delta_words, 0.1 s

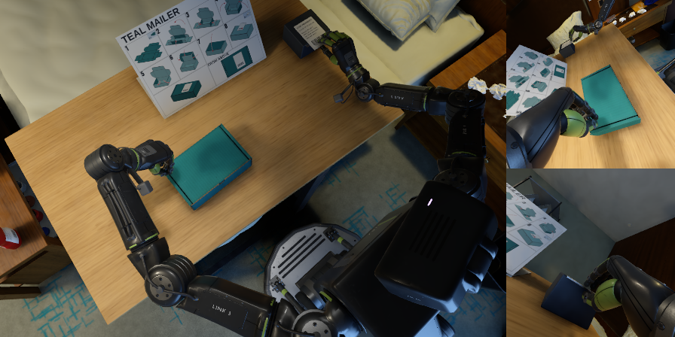R 239 1047 777, -52 43 74, -25 -90 35, 9, tips 15 33 124, 21 56 126, 4 59 125, -12 56 122, -28 57 110. L -232 961 300, 4 99 -13, -65 -7 -75, 0, tips 15 -41 124, 21 -51 126, 4 -50 125, -13 -51 121, -27 -53 109. Base. Camera 1125, 0 95 30, 100 -1 0

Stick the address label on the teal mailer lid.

R right 0 close 8t500504500i500494499m500495500r500495500l500496500 L right 0 tipaway 0t500496499i500504499m500500500r500499500l500500500 B500500500
